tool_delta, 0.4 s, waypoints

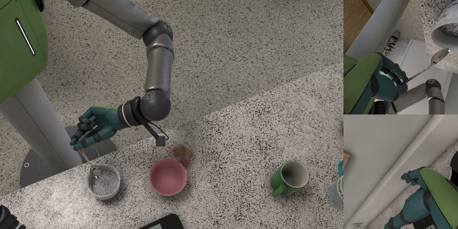R -107 651 12, 99 15 5, -2 42 -91, 96, tips 15 -12 123, 21 106 124, 4 106 125, -13 107 122, -28 104 102. L -187 779 304, -77 5 -63, 45 -66 -60, 0, tips 15 -39 124, 24 -52 125, 5 -51 125, -10 -43 56, -22 -42 51. Camera 954, 5 89 45, 100 -6 0

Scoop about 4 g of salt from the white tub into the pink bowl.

R500500500 L523480501500503503500t498488495i498505498m500506497r500500500l500500500
